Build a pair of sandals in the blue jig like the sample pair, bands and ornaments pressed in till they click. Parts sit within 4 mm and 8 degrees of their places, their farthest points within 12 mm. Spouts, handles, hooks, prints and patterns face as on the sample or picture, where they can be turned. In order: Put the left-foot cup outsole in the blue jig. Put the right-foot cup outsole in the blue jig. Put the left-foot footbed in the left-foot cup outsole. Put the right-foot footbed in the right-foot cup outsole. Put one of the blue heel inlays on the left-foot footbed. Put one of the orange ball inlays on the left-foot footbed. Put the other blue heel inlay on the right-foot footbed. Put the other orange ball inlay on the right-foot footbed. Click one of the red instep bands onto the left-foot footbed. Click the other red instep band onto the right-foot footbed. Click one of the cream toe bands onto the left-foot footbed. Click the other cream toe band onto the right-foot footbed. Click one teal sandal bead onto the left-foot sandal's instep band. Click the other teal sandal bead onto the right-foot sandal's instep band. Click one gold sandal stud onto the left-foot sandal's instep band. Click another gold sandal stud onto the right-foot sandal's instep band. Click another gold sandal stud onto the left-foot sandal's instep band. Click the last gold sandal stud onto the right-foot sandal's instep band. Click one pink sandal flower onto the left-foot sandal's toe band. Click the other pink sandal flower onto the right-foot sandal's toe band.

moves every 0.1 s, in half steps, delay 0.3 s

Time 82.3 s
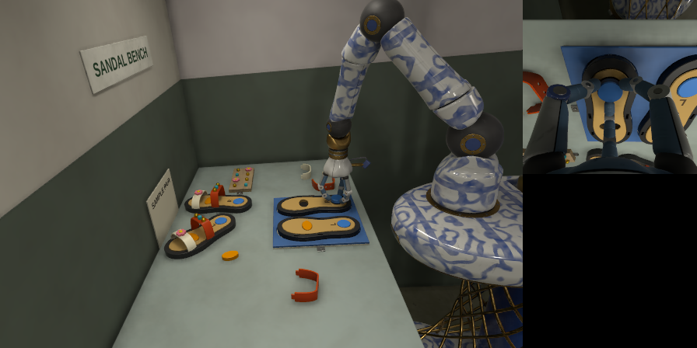C526 R552644501499600501446500416034t500476646i521512646m476513646e571509468

hold
Rt500506498i493494497m506497498
Rt500502499i497498499m502499499
Rt500499500i500501500m499500500
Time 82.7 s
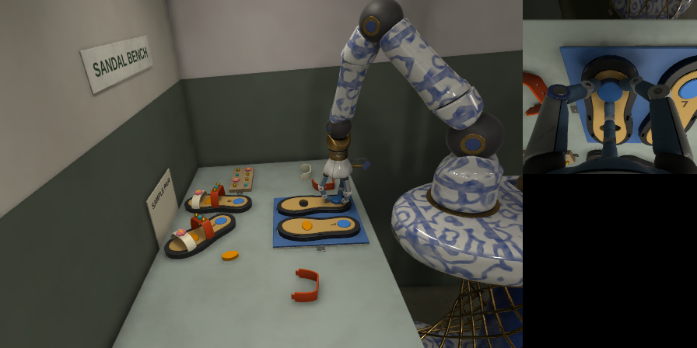C526 R552645501499600501446500416034t500476646i521512646m476513646e571510468

Rt500498500i501501500m499500500
Rt500498500i502501500m498501500
Rt500497500i502501500m498501500
Ri502501500
Ri502501500m500500499
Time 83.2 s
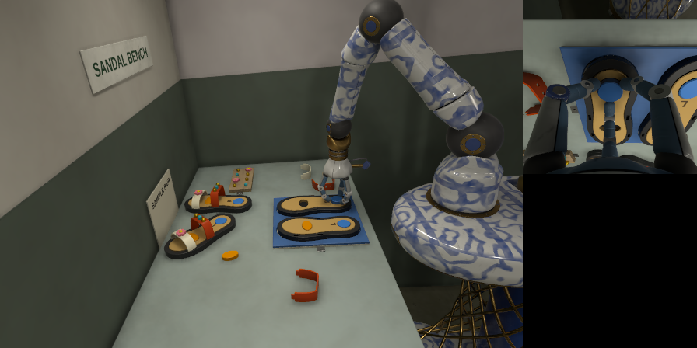C526 R552645501499600501446500416037t500475646i522513646m475514646e571510468

R500498500t500498500i502501500
R500484500m501499500
R500470500t500502500i500500501m501500501
R500476500t500508500i494497501m505498501
Rt500511501i491495501m509495501
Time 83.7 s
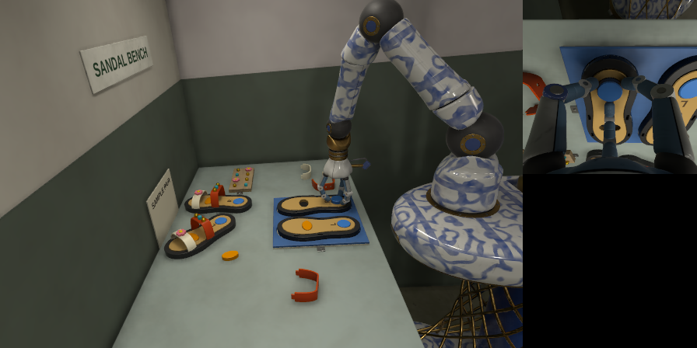C526 R552645501499600501446500416041t500472646i524514646m474514645e571510468

Rt500511500i490494500m510495500
Rt500511500i489494500m510494500
Rt500506500i495497500m510495500
R498500500t500504500i495497500m504497500
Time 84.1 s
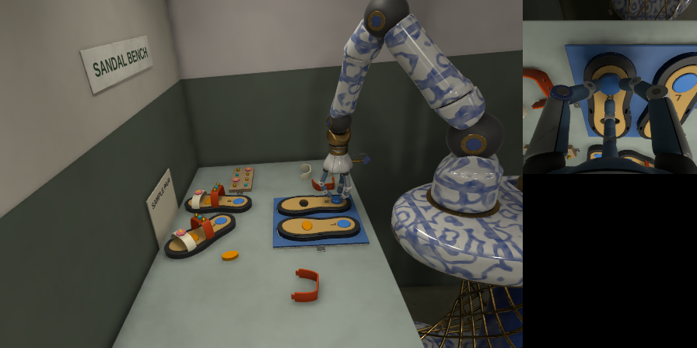C526 R552641501499600501446500416027t500480647i519511647m480512647e573507466

Rt500501500i499499500m502499500
R500502500498500498500t500506497i492495496m506496496
R500502500t500501500i498499500m502499500
Rt500504498i494497497m505497497
